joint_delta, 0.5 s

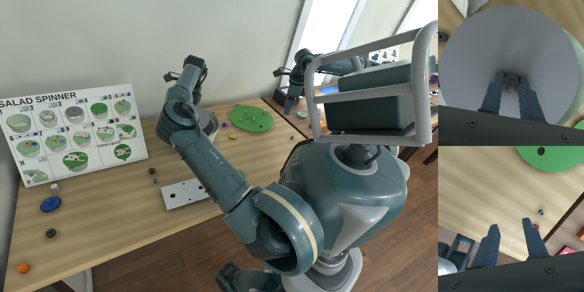R joints 144 65 -125 119 -65 94 19, 360 -293 203, 0 -1 -100, 49 -87 1, 33. L joints 110 8 -106 58 -78 87 -108, 596 62 178, 18 10 -98, 42 -91 -2, 23. Torso joints 377. Base. Camera -19 471 695, 52 -52 -68, -65 -75 9

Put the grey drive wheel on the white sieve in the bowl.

R500501500500500500499500 L455429494430482470498477
